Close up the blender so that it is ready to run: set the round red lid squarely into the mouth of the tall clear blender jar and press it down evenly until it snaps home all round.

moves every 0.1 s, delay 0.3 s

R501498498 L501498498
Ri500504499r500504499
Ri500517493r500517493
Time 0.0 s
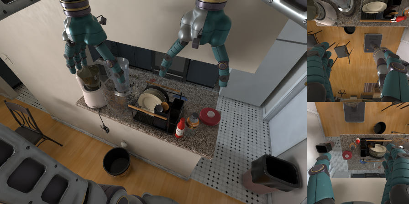C549 R538591369499600500409499541202t500381732i537616735m500616735r463616735e577533268 L438602386500600499591500459202t500620732i537383734m500383734r463383734e422528276

Ri500528487r500528487
Ri500537478r500537478
R501499497i500527482r500527482
Ri500519485r500519485
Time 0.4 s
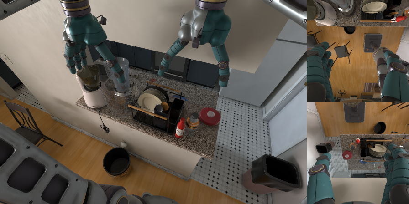C549 R538591369499600500409499541202t500381732i537627731m500616735r463627731e577533268 L438602386500600499591499459202t500620732i537383734m500383734r463383734e422528276

Ri500510491r500510491
Ri500506495r500506495
Rt500501500
R502503498501502501500t500506500m500494500 L499498494
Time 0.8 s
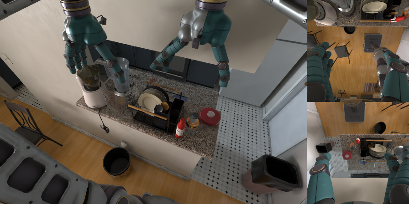C549 R538591369499600500409499541202t500380732i537660710m500616735r463660710e577533268 L438602386500600499591499459202t500620732i537383734m500383734r463383734e422528276

R505510499501504502500t500512500m500489500 L497498489
R510520499502508503500t500511500m500489500 L494498482
R514528499503511505500t500510499m500489499 L492498475
R516539499505515508500t500507499m500489499 L488498468
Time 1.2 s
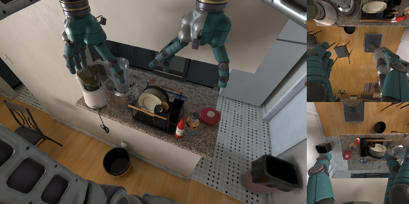C549 R538593369499600501409499542200t500384732i537665706m500613735r463665706e578533267 L437602385500600499591499459202t500620732i537383734m500383734r463383734e422528276

R517548498506519511500t500506500m500489500 L486498463
R517554497507523513500t500506500m500488500 L484497460
R516555497509526515500t500507500m500487500 L483497459
R514552498510527517500t500508500m500488500 L482498459
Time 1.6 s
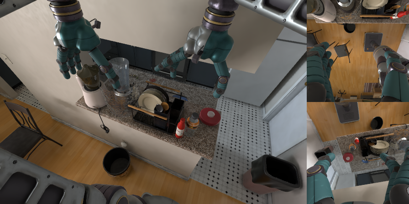C549 R543606371492600505419491557172t500397732i537664706m500597734r463664706e583532261 L433602376500600499591500459202t500620732i537383734m500383734r463383734e421528266

R513547500511527518500t500508500m500488500 L482499459
R514540503511527517500t500509500m500487500 L483498460
R516535505512528516500t500509500m500488500 L483498460
R521529508512528515500t500509500m500488500 L483498460
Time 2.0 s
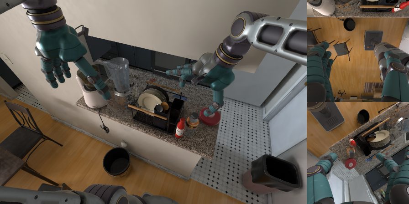C549 R547629372477595521448470580150t500405732i537664706m500582734r463664706e589530247 L426602361500600500591500458202t500620732i537383734m500383734r463383734e419529251

R526525511513528514500t500510499m500488500 L484499460
R533521513513529512500t500510499m500488500 L485498463
R539519515513529511500t500511500m500488500 L486498467
R545517516514528509500t500511500m500489500 L488498472
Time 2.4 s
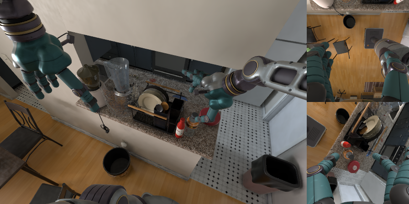C548 R554643377471584545491450586125t500414732i537664706m500568734r463664706e592529235 L419602345501600500591500458202t500620732i537383734m500383734r463383734e418532236

R550516516513527507500t500511500m500495500 L490499476e498507484
R553516515512526506500t500510500m500496500 L493499480
R554517515511524505500t500512500 L494498485
R553520515510522504500t500512500 L496498490
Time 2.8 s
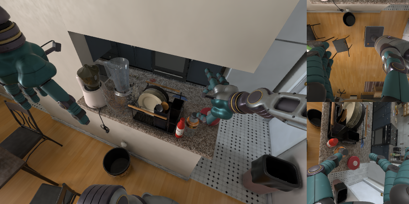C548 R570651385482570569532438572099t500426732i537664706m500554734r463664706e594530231 L413602333501600500591500458202t500620732i537383734m500383734r463383734e418536224

R550523516510520504500t500512500
R546528518510518505500t500501500i500499501m500495500r500499501
R542535519509517506500t500506499i500493506m500486498r500493506e530526545
R535540520509514509500t500504500i500499500m500501500r500499500e535534548
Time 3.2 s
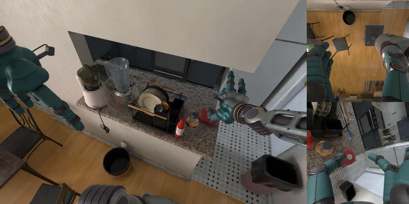C548 R592658392501559581557433548084t500439732i537664706m500551734r463664706e600533237 L411602328500600500591500459202t500620732i537383734m500383734r463383734e418538219

R528545520509511511500t500507499i500498501m500496499r500498501
R521550518510509514500t500502501i500504496m500508501r500504496
R513554516510507518500i500503498r500503498
R507556513511506522500m500505501e553569533
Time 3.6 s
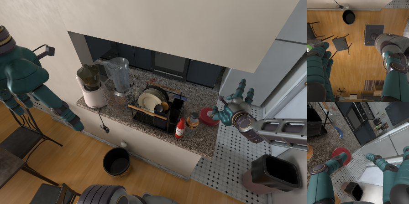C549 R608673400513550586572436526072t500445731i537660709m500545734r463660709e612543253 L411602328500600499591500459202t500620732i537383734m500383734r463383734e418538219

R503556510512505525500e546570532
R499553506512504526500e542571524
R497546502511503526500e543574511
R497535499510502523500e540570499
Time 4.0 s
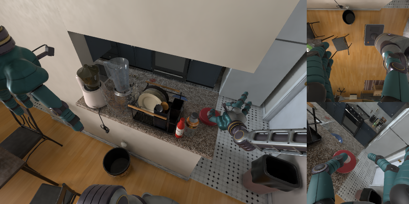C549 R613694408510542590589455511076t500446732i537664706m500551735r463664706e631565268 L411602328500600499591499459202t500620732i537383734m500383734r463383734e417538219

R498524496509502519500
R499515496508501515500
R499509496506500511500
R500505498504500506500
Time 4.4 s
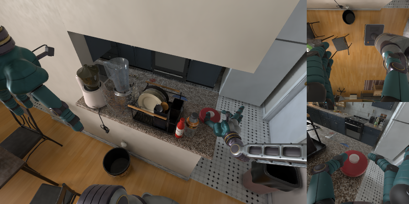C549 R612712409502531595599486502076t500446732i537664707m500551735r463664707e647592273 L410602328500600499591499459202t500620732i537383734m500383734r463383734e417538219

hold
R499499499
R499498499500500500500
L499499498
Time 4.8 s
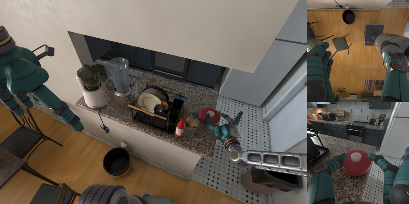C548 R611716409500524597600500500076t500446732i537664707m500551735r463664707e654606270 L411602328500600499591499459202t500620732i537383734m500383734r463383734e417538219

R500498499
hold
hold
R499498498 L499498497
R499497498
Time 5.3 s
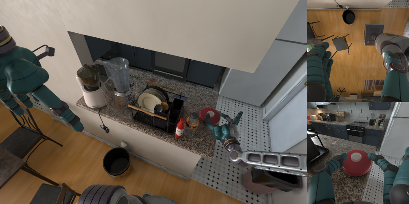C548 R612716409500524597600500500076t500446732i537664707m500551735r463664707e655607270 L411602328500600499591500459202t500620732i537383734m500383734r463383734e418538219

L499498497
hold
hold
hold
